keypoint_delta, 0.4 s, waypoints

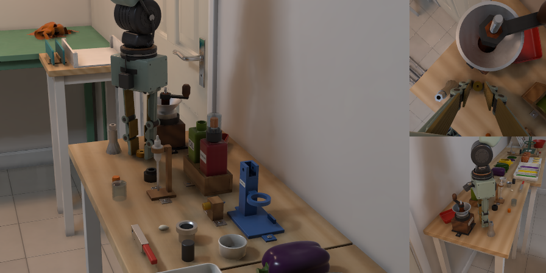R -156 601 1523, 0 100 0, 83 0 -55, 40. Camera 629, 0 35 94, 100 -1 0

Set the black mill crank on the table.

R510355516506500508494501493
